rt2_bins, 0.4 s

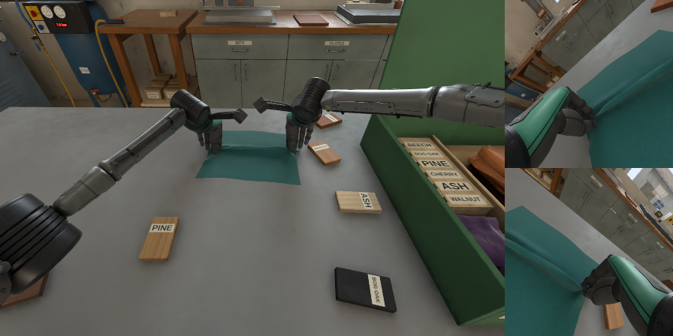R 699 -112 837, 1 0 -100, 100 -8 1, 0, tips 14 39 125, 21 50 125, 3 49 126, -12 47 122, -28 49 110. L 714 106 816, 3 0 -100, -100 7 -3, 0, tips 14 -37 126, 20 -52 126, 4 -50 127, -12 -47 122, -28 -49 109. Base. Head 0 32. Camera 173 0 1240, 73 0 -68, 0 -100 0

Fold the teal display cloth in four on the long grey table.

0 128 128 128 128 128 128 255 128 128 128 128 128 128 128 128 128 128 128 128 128 128 128 128 128 133 128 128 128 254 128 128 128 128 128 128 128 128 128 128 128 128 128 128 128 128 128 128 128 128
